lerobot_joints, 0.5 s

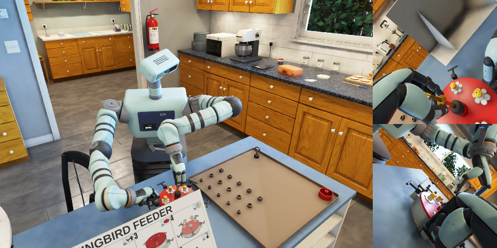R joints 90 22 -45 29 -99 120 46, 593 -17 41, -21 37 -91, -44 79 42, 0, tips 18 37 68, 15 39 104, 5 37 63. L joints 119 49 -90 102 105 -104 136, 574 83 114, 0 0 -100, -92 -40 0, 10, tips 13 -25 104, 20 -50 106, 5 -45 105. Torso joints 158. Base. Camera 1341 47 752, -89 8 -45, 9 100 -1
{"right_j1.pos": 89.7, "right_j2.pos": 21.5, "right_j3.pos": -44.7, "right_j4.pos": 28.9, "right_j5.pos": -99.1, "right_j6.pos": 120.4, "right_j7.pos": 46.3, "right_grip.pos": 0, "right_thumb_x.pos": 17.6, "right_thumb_y.pos": 37.2, "right_thumb_z.pos": 67.6, "right_index_x.pos": 14.7, "right_index_y.pos": 39.3, "right_index_z.pos": 104.3, "right_middle_x.pos": 4.9, "right_middle_y.pos": 36.6, "right_middle_z.pos": 62.9, "left_j1.pos": 118.7, "left_j2.pos": 48.9, "left_j3.pos": -89.8, "left_j4.pos": 101.9, "left_j5.pos": 105.1, "left_j6.pos": -104.4, "left_j7.pos": 135.6, "left_grip.pos": 12, "left_thumb_x.pos": 13.3, "left_thumb_y.pos": -25.0, "left_thumb_z.pos": 104.3, "left_index_x.pos": 20.2, "left_index_y.pos": -50.5, "left_index_z.pos": 105.6, "left_middle_x.pos": 5.0, "left_middle_y.pos": -44.7, "left_middle_z.pos": 104.6, "t1.pos": 157.6, "forward.pos": 0.0, "left.pos": 0.0, "turn_left.pos": 0.0}

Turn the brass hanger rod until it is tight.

{"right_j1.pos": 89.7, "right_j2.pos": 21.5, "right_j3.pos": -44.7, "right_j4.pos": 28.9, "right_j5.pos": -99.1, "right_j6.pos": 120.4, "right_j7.pos": 46.3, "right_grip.pos": 0, "right_thumb_x.pos": 18.2, "right_thumb_y.pos": 37.2, "right_thumb_z.pos": 67.2, "right_index_x.pos": 14.4, "right_index_y.pos": 40.6, "right_index_z.pos": 105.1, "right_middle_x.pos": 4.9, "right_middle_y.pos": 36.6, "right_middle_z.pos": 62.8, "left_j1.pos": 100.5, "left_j2.pos": 60.3, "left_j3.pos": -70.4, "left_j4.pos": 105.1, "left_j5.pos": 96.7, "left_j6.pos": -74.1, "left_j7.pos": 62.2, "left_grip.pos": 0, "left_thumb_x.pos": 13.0, "left_thumb_y.pos": -36.5, "left_thumb_z.pos": 101.3, "left_index_x.pos": 18.3, "left_index_y.pos": -40.3, "left_index_z.pos": 102.0, "left_middle_x.pos": 4.9, "left_middle_y.pos": -41.4, "left_middle_z.pos": 103.5, "t1.pos": 157.6, "forward.pos": 0.1, "left.pos": 0.0, "turn_left.pos": 0.0}
